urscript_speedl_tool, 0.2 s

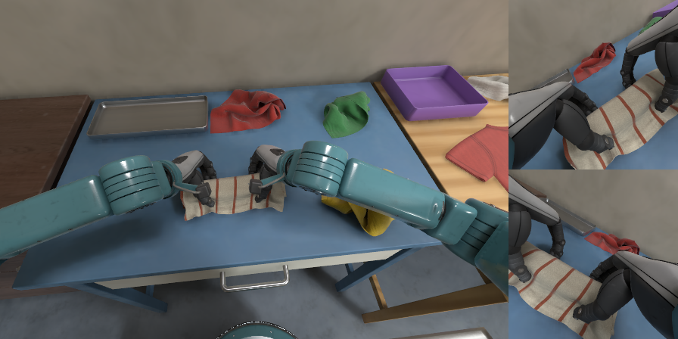R 4 461 298, -31 95 -3, -16 -2 99, 47, tips 16 4 124, 21 67 125, 4 67 125. L -100 461 286, 31 95 3, 5 1 -100, 46, tips 17 -4 124, 21 -65 125, 4 -65 126. Base. Head -6 54. Camera 1261, 0 81 58, 100 0 0

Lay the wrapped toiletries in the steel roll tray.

speedl(in_tool([0.004, -0.005, -0.006, 0.00, 0.00, 0.00]), a=5) # right
rq_move(170) # right
set_thumb([0.000, 0.000, 0.000]) # right
set_index([0.000, 0.000, 0.000]) # right
set_middle([0.000, 0.000, 0.000]) # right
speedl(in_tool([-0.001, -0.001, -0.008, 0.00, 0.00, 0.00]), a=5) # left
rq_move(179) # left
set_thumb([0.005, -0.006, 0.000]) # left
set_index([0.002, 0.006, -0.001]) # left
set_middle([-0.001, 0.008, 0.001]) # left
set_base([0.000, 0.000, 0.00])
set_head([0.00, 0.00])
